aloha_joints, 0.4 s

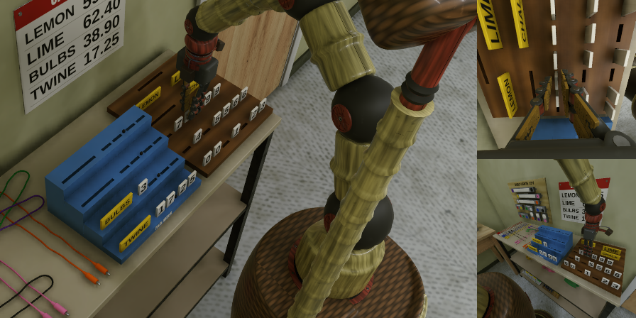R joints 10 21 32 88 0 38 -113, 603 -101 62, 0 0 -100, -97 -22 0, 18. Torso joints 262. Camera -227 766 1302, 39 -52 -76, -66 -73 17
[0.176, 0.373, 0.566, 1.529, -0.002, 0.668, -1.971, 0.14, 0.262]

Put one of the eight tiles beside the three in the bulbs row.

[0.176, 0.384, 0.575, 1.527, -0.002, 0.645, -1.970, 0.00, 0.262]
